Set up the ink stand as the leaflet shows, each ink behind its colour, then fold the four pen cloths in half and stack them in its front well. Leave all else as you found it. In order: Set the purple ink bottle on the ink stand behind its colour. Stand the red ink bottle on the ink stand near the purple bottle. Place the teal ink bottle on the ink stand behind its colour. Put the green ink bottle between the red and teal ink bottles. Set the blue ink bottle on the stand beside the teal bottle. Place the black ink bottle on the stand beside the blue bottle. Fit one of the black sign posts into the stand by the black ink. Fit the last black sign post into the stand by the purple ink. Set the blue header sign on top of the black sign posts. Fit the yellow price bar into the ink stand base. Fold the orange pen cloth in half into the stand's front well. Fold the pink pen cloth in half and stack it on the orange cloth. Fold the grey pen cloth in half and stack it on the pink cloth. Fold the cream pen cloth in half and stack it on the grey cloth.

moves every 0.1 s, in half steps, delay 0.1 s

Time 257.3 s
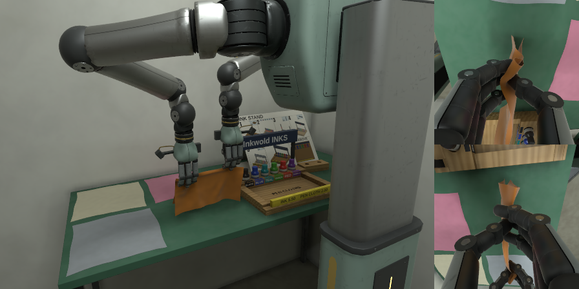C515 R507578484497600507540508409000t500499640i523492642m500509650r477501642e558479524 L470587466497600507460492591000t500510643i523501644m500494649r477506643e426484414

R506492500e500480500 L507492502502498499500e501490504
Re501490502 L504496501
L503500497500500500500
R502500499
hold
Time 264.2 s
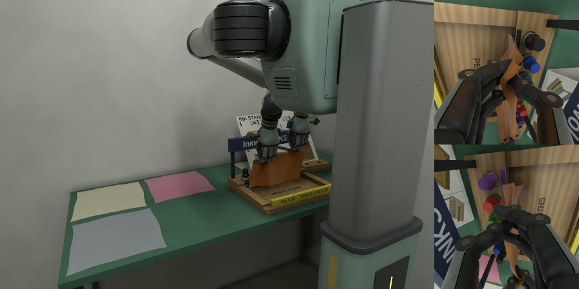C515 R576580529490597521541523412000t500499640i523492642m500509650r477501642e638473546 L542585507490597521458477588000t500510643i523501644m500494649r477507643e487477493

R508522480503500501500e507532502 L505520485
R510522480e500520500 L507520485503500501500
R511522477 L505520483504500501500
R509520478503500501500 L505520483505500502500
R508522476 L506520481
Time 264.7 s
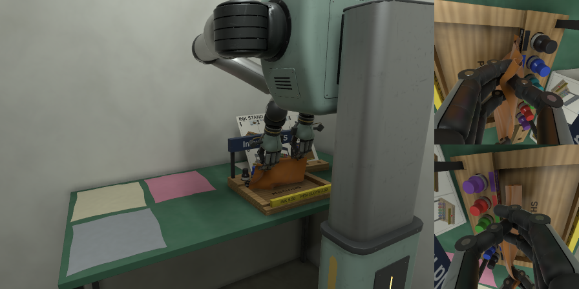C515 R579586524489597522542525412000t500499640i523492642m500509650r477501642e639480546 L543590504488596525459473587000t500510643i523501644m500494649r477507643e491481494

R510522475e508532497 L508520482503500501500
R510522475503500501500e512542493 L508518482504500501500
R509520478e509534495 L507518483505500502500
R511520477 L507520483
R511520477503500501500 L507518483504500501500
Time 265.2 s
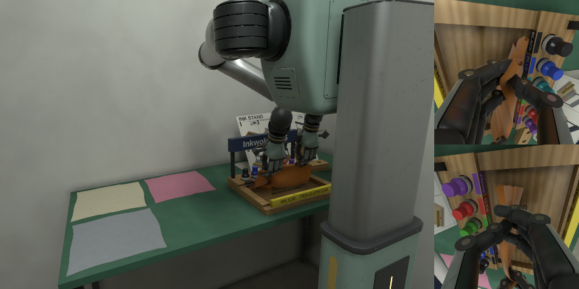C515 R582591518489596524541527413000t500499640i523492642m500509650r477501642e640489545 L545595500486595528459469586000t500510643i523501644m500494649r477507643e497485495

R511520477 L506518481504500501500
R511520477 L508518480503500503500
R510518475e508528493 L508518482505500502500
R510518475503500501500e517538488 L508518480
R511518477 L506518481503500501500
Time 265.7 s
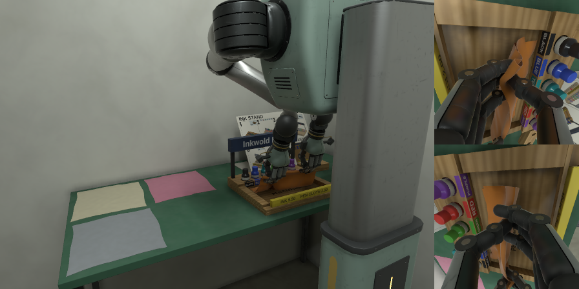C515 R585596512488596525542528413000t500499640i523492642m500509650r477501642e641496543 L547600495485594531460465585000t500510643i523501644m500494649r477506643e503491495

R510516480 L505516485503500503500
R507512483 L503512486503500501500
R505510485 L503508490
R503506490 L502506493503500501500
R502504495 L501504496
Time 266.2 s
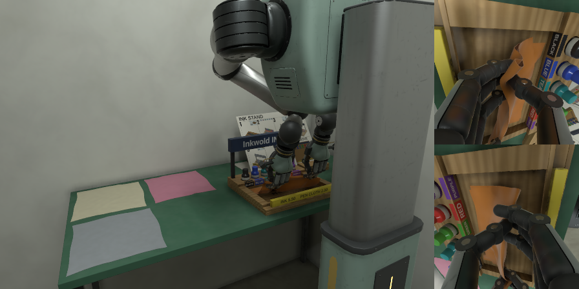C515 R587600507488596526541529414000t500499640i523492642m500509650r477501642e643502541 L549603492484593533460463584000t500510643i523501644m500494649r477506643e507494495

R501502496 L501504496
hold
hold
hold
R501506496 L501502496503500501500
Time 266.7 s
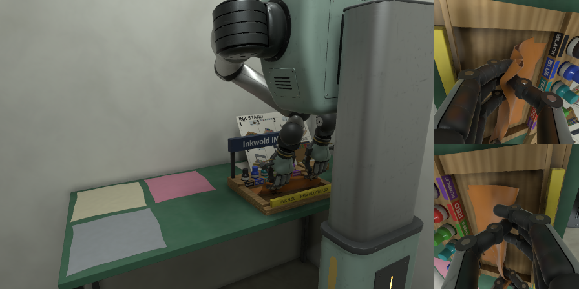C515 R587600507488596526541529414000t500499640i523492642m500509650r477501642e643502541 L549604491483593534460462584000t500510643i523501644m500494649r477506643e509495495

R504510492 L502504493507500502500
R505514490 L503508490512500504500
R506514487503502501500 L502508489512500504500e536522493
R504512488 L501506491510500503500e521524493
R501510491 L501506496507500502500e509520495
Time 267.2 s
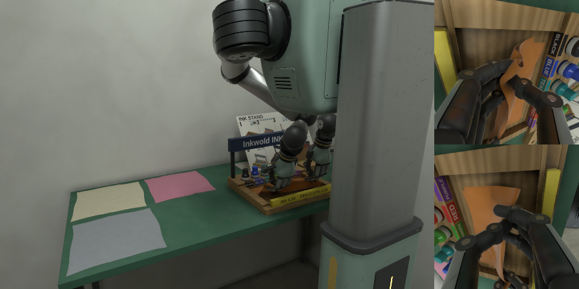C515 R588603505487596527541530414000t500499640i523492642m500509650r477501642e644504540 L550605490481590540461455581000t500510643i523501644m500494649r477506643e515498494

R501506496 L499506496
hold
hold
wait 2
Rt500506497i500503501m500483492r500502501 Lt500492496i500498500m500511494r500498500
R499500498t500493501i500516504m500498495r500512503 Lt500503500i500487503m500498498r500485503
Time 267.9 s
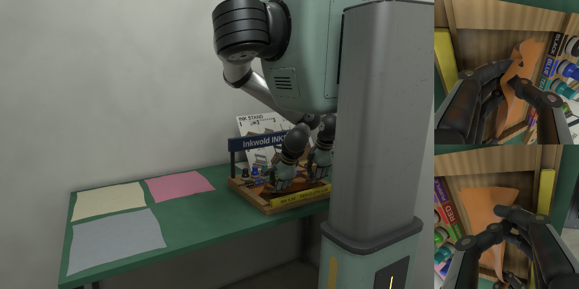C515 R588604504487595527540530414000t500499640i523492642m500509650r477501642e644505540 L550606490480588543462453579000t500509643i523501644m500494649r477506643e516501493

Rt500477505i500526505m500513497r500522504 Lt500516502i500477503m500485498r500475503
Rt500472505i500530504m500517497r500522503 Lt500520502m500479498r500471502
Rt500475504i500523502m500519499r500518502 Lt500519502i500480501m500481499r500478501
Rt500485502i500515501 Lm500488500r500486500
Rm500506500 Lt500505500
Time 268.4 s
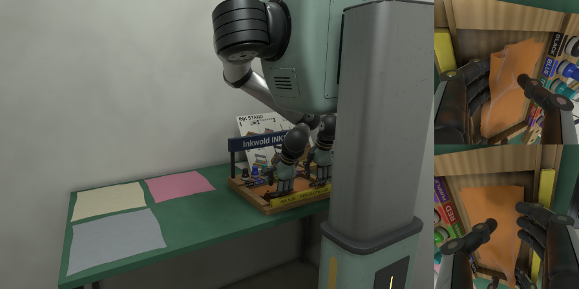C515 R588604504487595527540530414031t500475645i523523647m500524647r477524646e644505540 L550606490480588543462453579033t500526645i523477647m500475646r477477646e516501493

Rt500497500 Lt500502500
hold
hold
R499500498497500499500
R499498498 L501500497497502499500
R499494498497500499500 L501498496494502496500
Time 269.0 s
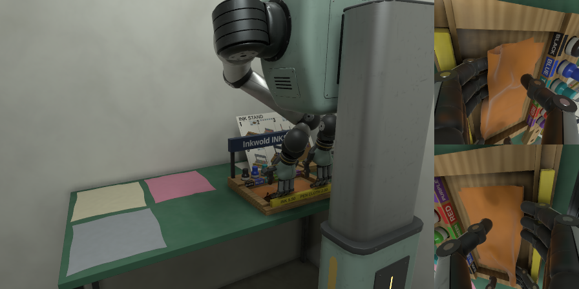C515 R588604504488596526540529413040t500470645i523528647m500528647r477527647e644505540 L550605490480588543462453579039t500529645i523472647m500473647r477472646e516501493

R497492499495498498500 L500498494492500494500
R496490499494498496500 L500498494488498496500
R497488499494500496500 L502498493485500495500
R496488501492500496500 L502496493487500494500
R493488505492500496500 L503494490487500494500
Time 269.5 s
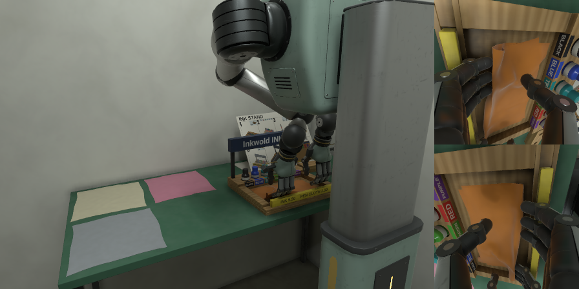C515 R588601504490597522542524412040t500470645i523528647m500528647r477527647e642503541 L550605488484593534461462584039t500529645i523472647m500472647r477472646e509499494

R493488505492500496500 L503494490485500495500
R491490505492500496500 L500492489485500493500
R491490505494500496500 L502486487487500492500
R491488505494500496500 L499482485487500494500
R492488503492500496500 L497478486487500492500
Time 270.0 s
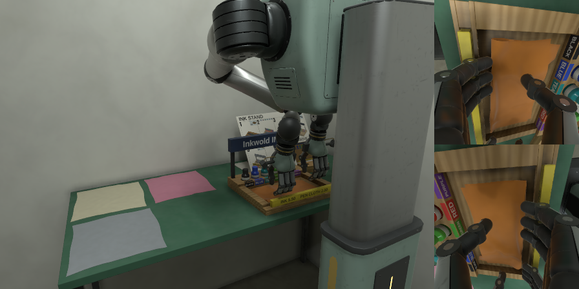C515 R586597506493599515542516411040t500470645i523528647m500528647r477527647e640498543 L551602486490597522459476588039t500529645i523472647m500472647r477472646e499496494

R493488505492500496500 L493476488485500493500
R491490505492500496500 L490476491487500494500
R492492503494500496500 L490478495490500495500
R496494501497500497500 L491482499492500496500
R496496501497500499500 L493488498495500498500
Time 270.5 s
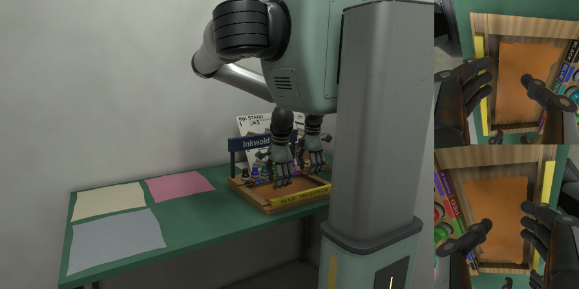C515 R584594508497600508543508410040t500470645i523528647m500528647r477527647e639494544 L549595483496599510458489590039t500529645i523472647m500472647r477472646e489491492

L496494499496500499500
L499498498
hold
hold
hold
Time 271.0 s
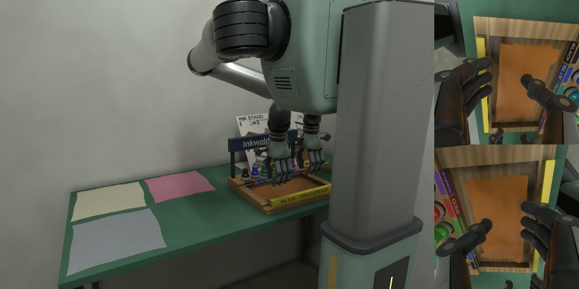C515 R584593508497600506543507410040t500470645i523528647m500528647r477527647e639493544 L548593483497600506458493590039t500529645i523472647m500472647r477472646e486490492

B501504500
B505514500
B510527499
L490502497 B515539498
B518548498
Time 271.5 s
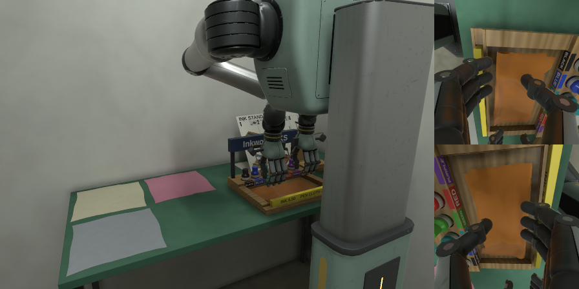C515 R576593507497600506543507410040t500470645i523528647m500528647r477527647e633493544 L541593483496600506458493590039t500529645i523472647m500472647r477472646e480490491

B520554499
B521556498
B520555498
B518549498
B516543499
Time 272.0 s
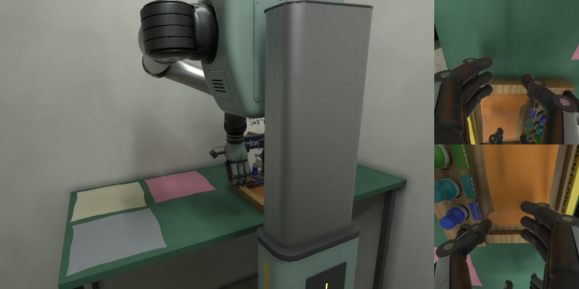C515 R544593504497600506542507410040t500470645i523528647m500528647r477527647e603493540 L509593480497600506458493591039t500529645i523472647m500472647r477472646e450490489

B512532499
B507520499
hold
hold
hold
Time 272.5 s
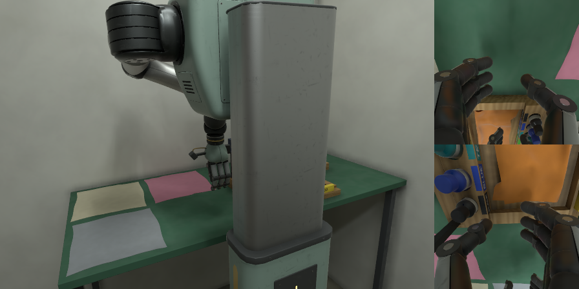C515 R531593503498600507542507409040t500470645i523528647m500528647r477527647e587493538 L495593479497600507459493591039t500529645i523472647m500472647r477472646e434490488

hold
L496502499
hold
hold
hold
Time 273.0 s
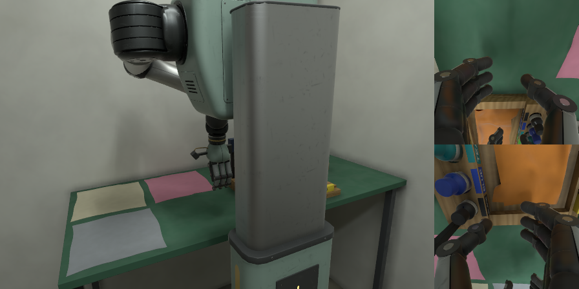C515 R532593503497600506542507409040t500470645i523528647m500528647r477527647e588493538 L496593479497600506459493591039t500529645i523472647m500472647r477472646e435490488

hold
hold
R487502494t500498500i500502500m500502500r500502500 L487502494t500502500i500498500m500498500r500498500
R474502488t500495500i500505500m500506500r500506500 L473502490t500506500i500494500m500494500r500494500
R460502483499500498500t500491500i500509500m500509500r500509500 L455504486499500498500t500509500i500491500m500491500r500491500
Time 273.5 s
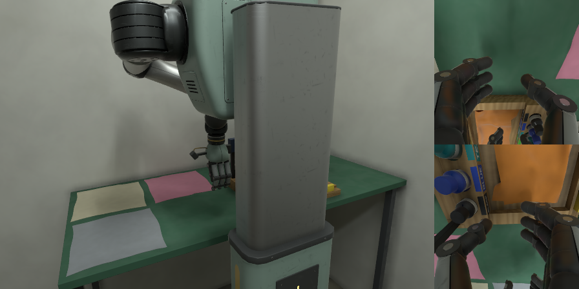C515 R531593502497600506542507409041t500470645i523528647m500528647r477528647e587494539 L495593478497600506459493591040t500530645i523471647m500472647r477472646e434490488

R446504479497500499500t500489500i500511500m500511500r500511500 L441504483497500499500t500511500i500489500m500489500r500489500
R434504475497500499500t500488500i500512500m500512500r500512500e410502509 L431504480497500499500t500512500i500488500m500488500r500488500
R427504473497500499500t500490500e392486507 L424504478497498499500
R425504474e396486501 L420506478497498499500
R424504478497500499500e414500492 L418506485497500499500
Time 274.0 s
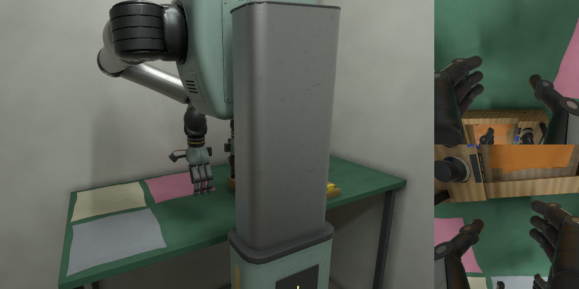C515 R514594496498600504542505409068t500457645i523542647m500542647r477542647e564494541 L477594474498600504458495591068t500543645i523457647m500458647r477458646e416488480

R427508497e437504491 L424508506497500499500t500502500
R428510519497500499500r500501500e455500493 L429510528496500499500
R434512536496500499500e473498495 L435512545496500499500
R438512546496500499500e477496495 L440510553496500499500
R440512551496500499500 L442510557495500498500
